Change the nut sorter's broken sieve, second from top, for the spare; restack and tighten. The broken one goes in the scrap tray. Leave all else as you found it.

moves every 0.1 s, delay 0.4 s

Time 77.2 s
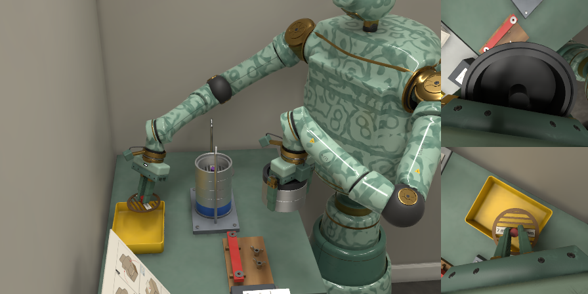C532 R442744567476593472425500567016e501683637 L544704520497600503578500562109e597672473

hold
hold
R503508497
R504518494
R504525495
R502525499
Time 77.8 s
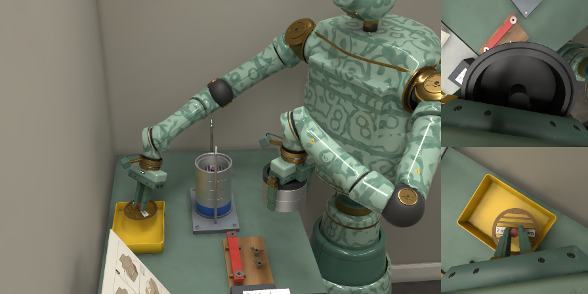C532 R441746567475593472424500565016e501683636 L544704520497600503578500563109e597672473

R501520500
R501513500499500500520
R501506501
R501502501500500500500
hold
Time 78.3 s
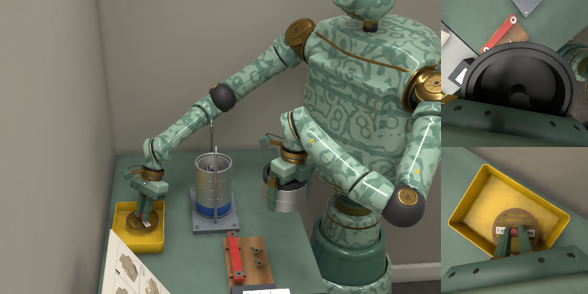C532 R442757565476593472424500565016e504686630 L544704520497600503578500562109e597672473

hold
hold
R500490501
R500479501
R500469501501500499500
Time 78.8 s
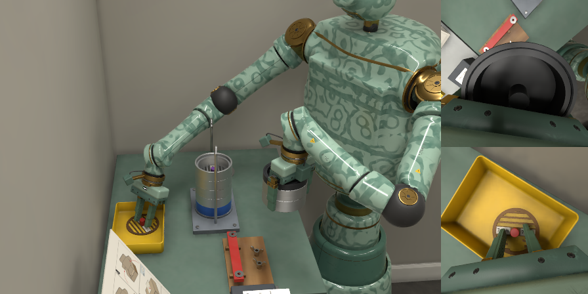C532 R442759565476593471424500565036e504687630 L544704520497600503578501563109e597672473

R502464502502500498500
R503456506505500496500
R503450509507500494500
R504447512508500493500
R505447514509500493500
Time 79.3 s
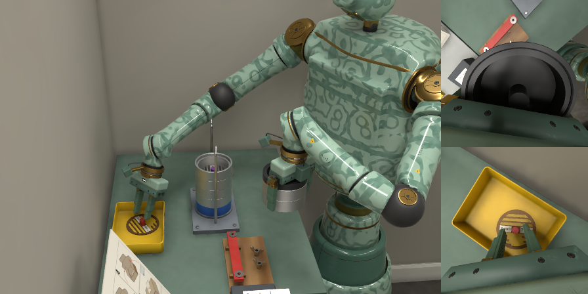C532 R442750565476593473424500565036e503685633 L544704520497600503578500563109e597672473

R505447514509500492500e485470499
R505446514509500492500
R505446514509500492500
R505449514509500493500
R504458512507500494500
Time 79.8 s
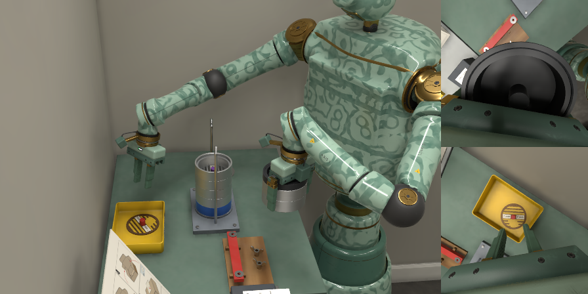C532 R444724570486598485424500565036e497675636 L544704520497600503578500563109e597672473

R503470508505500495500
R502484504503500497500
R501494502
hold
hold
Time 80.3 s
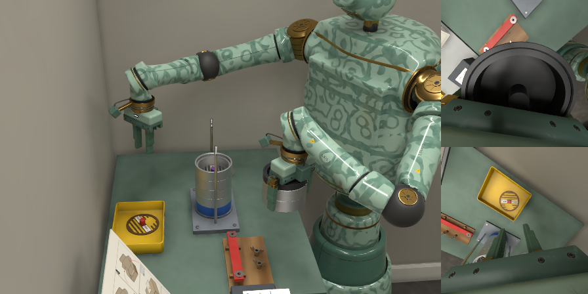C532 R446699577499600499424500566036e490658634 L544704520497600503578500562109e597672473

R501499500
B500503494
B499509483
B499517469
B499523458
B499528447
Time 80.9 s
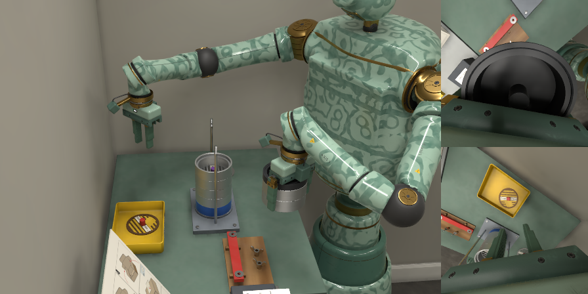C532 R447697577500600500424500565036e490657634 L544704520497600503578500562109e596672473

B499533438
B499537431
B500540426
B500542423
B500543421
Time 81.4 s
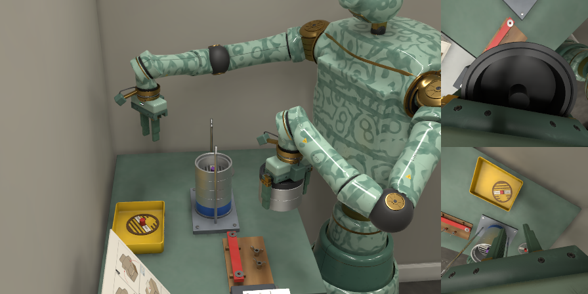C532 R452697592500600500435500576036e505657643 L540704521498600503586500551109e584672466

B499542422
B499540426
B499537431
B500533438
B500528448
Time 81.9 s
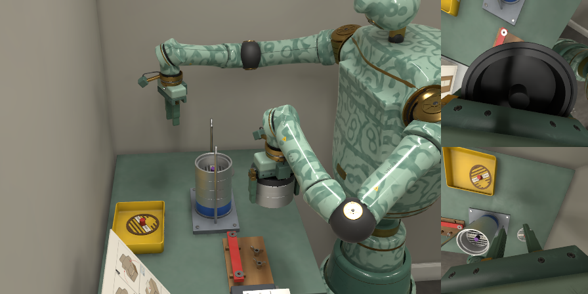C532 R469697617500600500458500591036e534657651 L534704524499600504597500525109e560672460

B499522459
B499516470
B499509482
hold
hold
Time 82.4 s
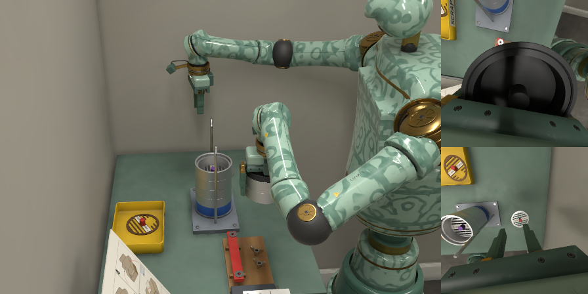C532 R486697632500600500478500598036e554657652 L529704528499600504600500504109e544672459

hold
hold
hold
R503511500500501503500
R505525501499501507500
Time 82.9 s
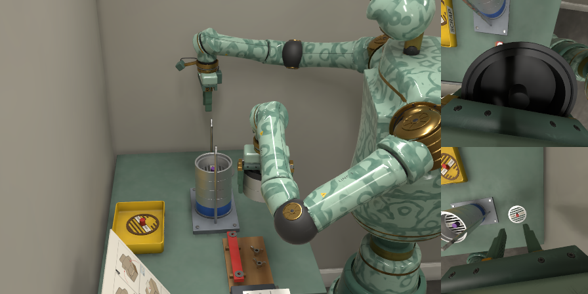C532 R491697636500600500484500599036e560657652 L529704529500600504600500498109e539672460

R507538502499502511500
R508546502499502513500
R509550502498502514500
R509551502498502514500
R510550502498502515500
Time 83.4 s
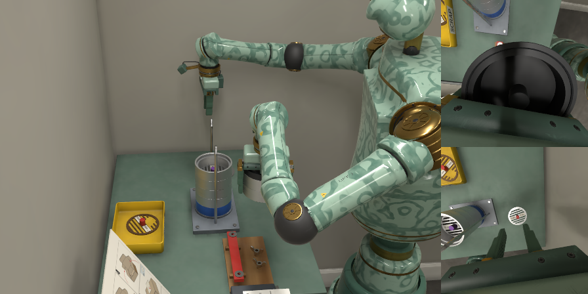C532 R492704636493600499485500599036e566664655 L529704529500600504600500498109e539672460

R511550503498502515500
R512549504498503514500
R513547503498502514500
R512537503498502512500
R509526503498501508500
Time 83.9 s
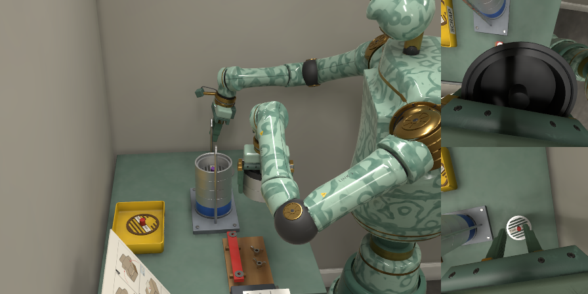C532 R497731637468595498489499599036e585680661 L529704529500600504600500498109e539672460

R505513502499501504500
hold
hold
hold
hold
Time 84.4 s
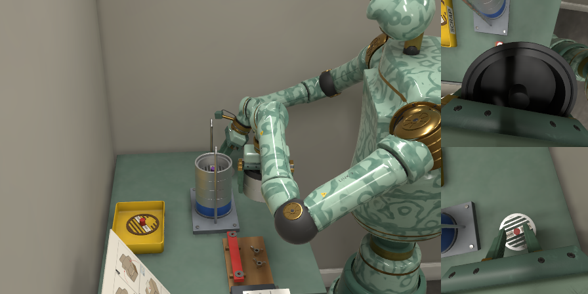C532 R502751639451587496493500600036e597687661 L529704529500600504600500498109e539672460

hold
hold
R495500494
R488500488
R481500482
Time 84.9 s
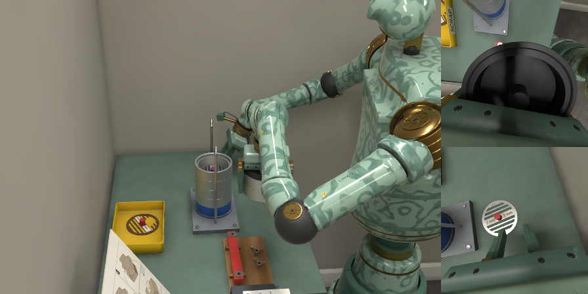C532 R502751639450587497493500600036e597687661 L529704529500600504600500498109e539672460

R479499479
R482499481
R487499487
R494499493
hold
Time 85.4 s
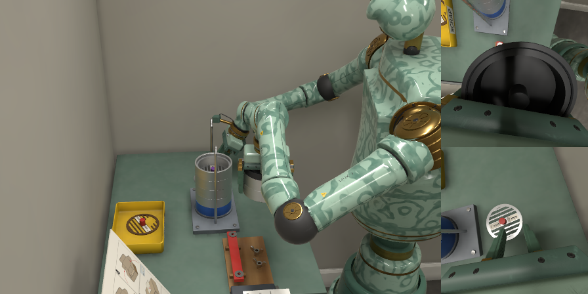C532 R498751635450587497493500600036e593689657 L529704529500600504600501498109e539672460

hold
hold
R499509500
R499518499
R499521499
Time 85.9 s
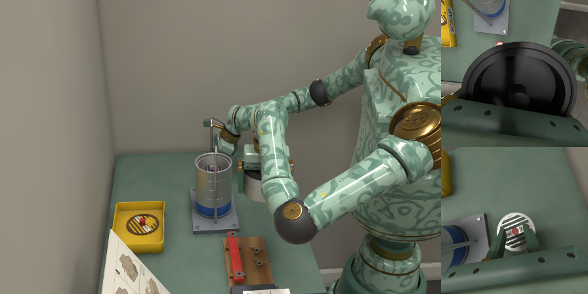C532 R492751629450587497493500600036e587691652 L529704529500600504600500498109e539672460

R499518499
R499511499
hold
R501500500
R501500500500500500464
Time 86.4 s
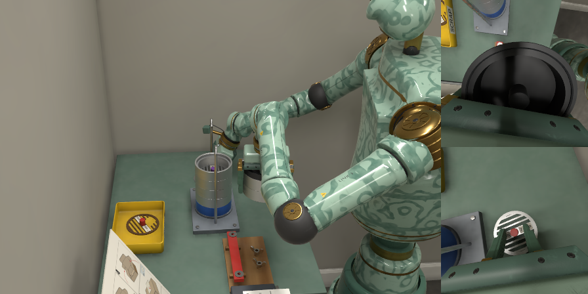C532 R491759628450587497493500600036e586693649 L529704529500600504600500498109e539672460

hold
hold
hold
hold
hold
R502487499
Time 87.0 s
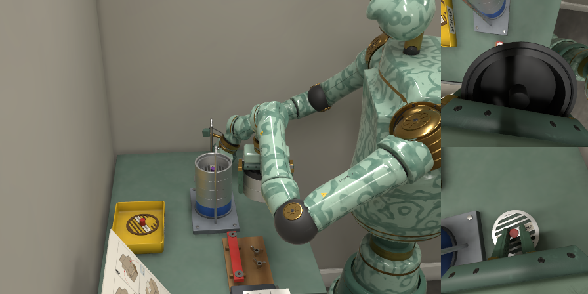C532 R491760628450587497493500600016e585693648 L529704529500600504600500498109e539672460

R504473498
R510459494
R517452489
R522450484
R525452481
R527454479
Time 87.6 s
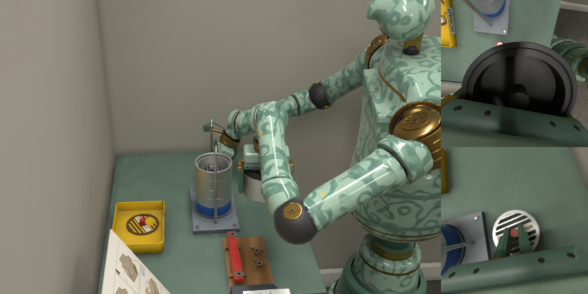C532 R493751627450587497493500600016e588691652 L529704529500600504600500498109e539672460

R527455477
R526456473
R525458470
R522460465
R516463461
